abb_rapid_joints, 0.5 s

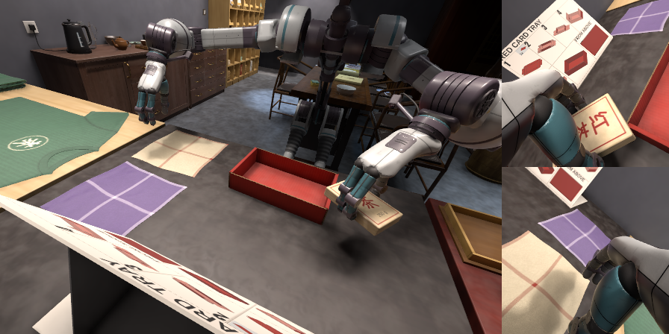R joints 61 80 -28 111 72 -62 16, 676 -486 940, -2 -2 -100, 98 19 -3, 75, tips 21 10 153, 30 105 154, 6 106 154. L joints 94 46 -54 95 69 -69 5, 833 194 959, 2 0 -100, -80 59 -2, 80, tips 22 -5 153, 30 -104 155, 6 -105 154. Torso joints 396. Base. Camera 1273 85 1271, -78 -27 -56, -38 92 10
T_ROB_R: MoveAbsJ [60.5,79.7,-27.7,110.6,72.4,-61.8,16.1], vmax, fine, tool0;
T_ROB_R: g_MoveTo 74.7;
T_ROB_R: Set_thumb [21.4,10.3,153.2];
T_ROB_R: Set_index [30.1,105.1,154.2];
T_ROB_R: Set_middle [6.0,105.6,154.5];
T_ROB_L: MoveAbsJ [94.1,46.0,-54.4,95.5,69.4,-69.3,4.8], vmax, fine, tool0;
T_ROB_L: g_MoveTo 79.5;
T_ROB_L: Set_thumb [21.9,-4.8,153.4];
T_ROB_L: Set_index [29.9,-104.4,154.7];
T_ROB_L: Set_middle [5.6,-105.0,154.4];
Set_torso [396.3];
Set_base [0.0,0.0,0.0];

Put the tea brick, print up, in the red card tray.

T_ROB_R: g_MoveTo 74.4;
T_ROB_R: Set_thumb [21.3,11.1,153.2];
T_ROB_R: Set_index [30.1,104.7,154.2];
T_ROB_R: Set_middle [5.9,105.8,154.5];
T_ROB_L: MoveAbsJ [93.4,44.3,-53.9,97.3,78.5,-70.8,-9.6], vmax, fine, tool0;
T_ROB_L: g_MoveTo 64.6;
T_ROB_L: Set_thumb [20.9,-25.8,153.4];
T_ROB_L: Set_index [29.7,-90.7,153.9];
T_ROB_L: Set_middle [5.7,-97.5,153.5];
